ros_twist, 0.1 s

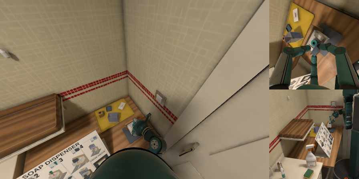R 376 -15 172, 45 30 -84, -73 -43 -54, 32, tips 0 -20 150, 23 13 152, -22 13 152. Base. Camera 111 -1 818, 70 -1 -71, -2 -100 0

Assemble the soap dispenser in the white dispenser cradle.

twist: {linear: {x: 0.000, y: -0.010, z: -0.015}, angular: {x: 0.00, y: 0.00, z: 0.00}}
gripper: {position: 0.017}
thumb: {thumb_x: 0.000, thumb_y: 0.000, thumb_z: 0.000}
index: {index_x: 0.000, index_y: 0.000, index_z: 0.000}
middle: {middle_x: 0.000, middle_y: 0.000, middle_z: 0.000}
cmd_vel: {linear: {x: 0.000, y: 0.000}, angular: {z: 0.00}}
